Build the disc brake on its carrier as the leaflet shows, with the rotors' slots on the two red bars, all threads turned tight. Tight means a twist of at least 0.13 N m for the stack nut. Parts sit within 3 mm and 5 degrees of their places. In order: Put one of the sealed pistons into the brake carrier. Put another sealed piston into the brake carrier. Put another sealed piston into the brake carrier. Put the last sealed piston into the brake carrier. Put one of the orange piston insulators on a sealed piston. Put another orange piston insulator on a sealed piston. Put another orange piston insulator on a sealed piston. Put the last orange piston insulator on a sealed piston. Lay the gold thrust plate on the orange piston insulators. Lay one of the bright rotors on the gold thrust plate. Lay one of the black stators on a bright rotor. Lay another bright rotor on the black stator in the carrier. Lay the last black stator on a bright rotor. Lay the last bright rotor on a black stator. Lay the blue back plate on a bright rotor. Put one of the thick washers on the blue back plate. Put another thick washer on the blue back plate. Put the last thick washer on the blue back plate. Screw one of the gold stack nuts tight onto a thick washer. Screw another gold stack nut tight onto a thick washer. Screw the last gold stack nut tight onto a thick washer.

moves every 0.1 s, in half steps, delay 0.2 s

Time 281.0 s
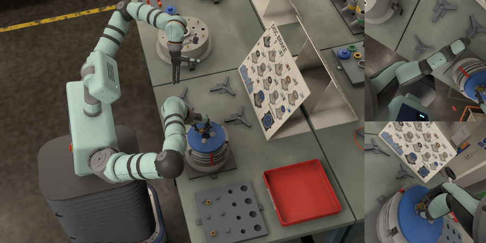C553 R490876525500600501600500510014t513526604i518553605m503552605e465813449 L468856576500542409519411459071t601496542i519411604m504415608e414829650

R500498500498612499500t503510497m500498499
R501498498498610499500t504511496i499494498m500498499
R501496498500612500500
R501496496500612500500t504512496m500498499
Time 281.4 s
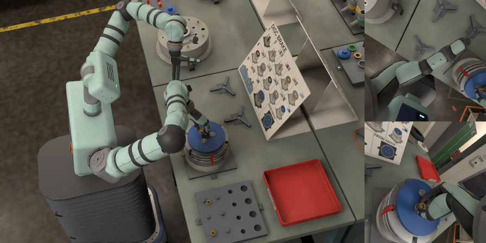C553 R490876526500600501575500433011t511527604i518551605m503551604e467808469 L468856577500541409518411459071t601496542i519411604m504415608e414829650

R501498496500610500500t504511497i500493498
R501498496500610500500m500498500
R500498494500612500500e528544511
R500498494500612500500
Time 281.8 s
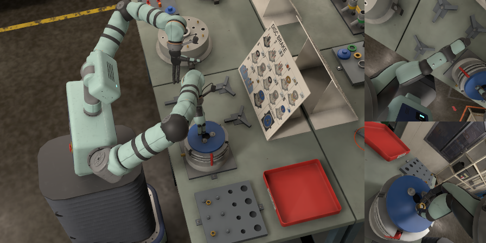C553 R490876526500600500500500400011t511527603i517552605m503550604e469811481 L468856577500541409518411459071t601496542i519411604m504415608e414829650

R500498494502612501500t505512497i499492498m501497499
R498498493502612501500
R498498493502612501500
R498498493500612500500
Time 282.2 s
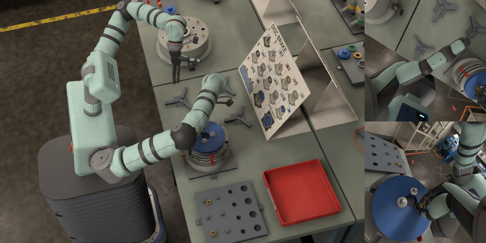C553 R490876525501600500424501435011t512528604i517552605m503550605e475821479 L468856577500541409519411459071t601496542i519411604m504415608e414829650

R497500492502612501500
R495500493503612500500
R497498495502612501500
R497498495503614503500
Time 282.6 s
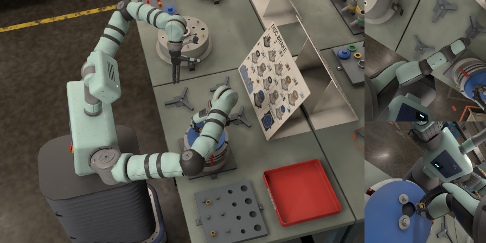C553 R490876525501600499401501513011t512527604i517552605m504550604e481836463 L468856577500541409519411459071t601496542i519411604m504415608e414829650

R495498496503612500500e475538412
R495498496503612500500
R495498496503612500500
R494498498503612500500
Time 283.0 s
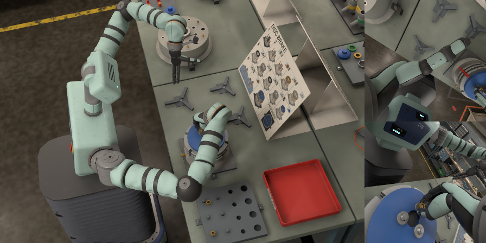C553 R490876525501600498445502583011t512528604i517552605m504550604e477845444 L468856577500541409519411459071t601496542i519411604m504415608e414829650

R494498500504606501500
R496498499504572501500
R490500505500532497500e509528505
R492498506498518499500e533612532
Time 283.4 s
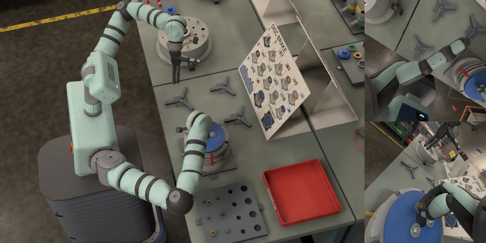C553 R490876525500600500520500598011t512528604i517552605m504550605e470843432 L468856576500541409519411459071t601496542i519411604m504415608e414829650

R496498499502522501500t506512496i500492497m500497499e531630535
R497498497504524501500e515584526
R494498500501520498500e510556528
R494498500498514499500e509544526
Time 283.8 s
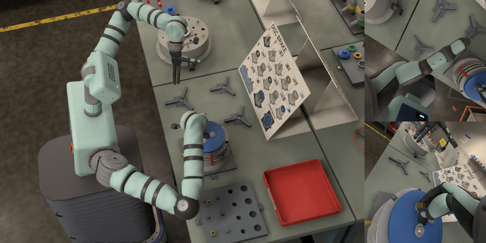C553 R490877525500600500538500593011t513528604i517552605m504550604e474860436 L469856576500542409519411459071t601496542i519411604m504415608e414829650

hold
R494498500500502500500
hold
hold
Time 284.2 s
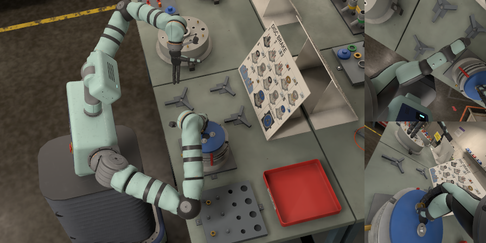C553 R490876525500600500545500589011t513528604i517552605m504550605e476868440 L468856576500541409519411459071t601496542i519411604m504415608e414829650

R494498500500496500500t502506498i500496498m500499499
R494498500500492500500t500499500i500499500m500499500
R494496500500482500500i500501500m500501500
R496496499498466499500t500498500i500501500m500502500
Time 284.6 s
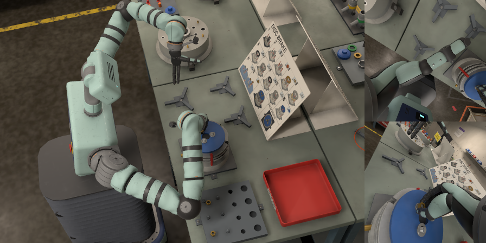C553 R490877525500600500544500590011t513528604i517553605m503550604e476868440 L468856576500541409519411459071t601496542i519411604m504415608e414829650

R496498499498434499500t501498500i500502500m500503500
R497498497500406500500t501497500i500503500m500503500
R500498497500394500500t500496500i500504500m500505500
R500498497500392500500m500505500e520476541
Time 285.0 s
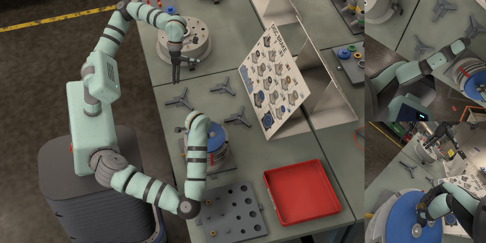C553 R489877525500600499508501600017t513525604i517555605m503554605e476869440 L468856576500541409519411459071t601496542i519411604m504415608e414829650

R498498499500392500500t499497500i500501500m500503500
R500496500500392500500
R500496500500392500500
R498496499500392497500
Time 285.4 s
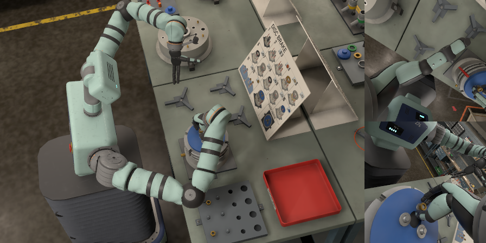C553 R490877525500600500432500573024t513521604i517558605m503558605e480864448 L468856576500542409519411459071t601496542i519411604m504415608e414829650

R498496499500394497500
R500496500500394497500
R500496500500392497500
R498498499500392497500e470386577 Le503502500
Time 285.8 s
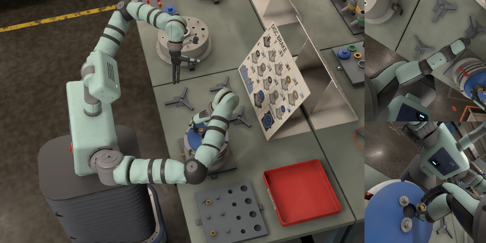C553 R490877525500600501400500500025t513521604i517558605m503558605e483847462 L468856576500541409519411459071t601496542i519411604m504415608e414829650

R498496499498392499500
R498496499498392496500
R498498499498390496500
R500498497500390497500
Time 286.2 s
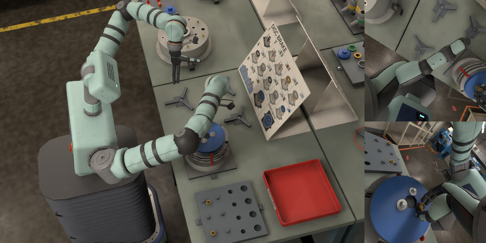C553 R490876525499600501432500427025t513521604i517558605m503558605e477825477 L468856577500541409519411459071t601496542i519411604m504415608e414829650

R500496497500390497500
R498498499498390499500
R498498499498392499500
R497496500500394500500
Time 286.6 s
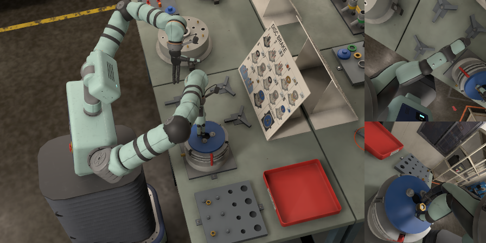C553 R491877525500600500509500400025t513521604i517558605m503558605e471813481 L468856577500541409519411459071t601496542i519411604m504415608e414829650

R497496500500394500500
R497498497501392498500e500506423
R497496497503392500500
R497496497502398501500
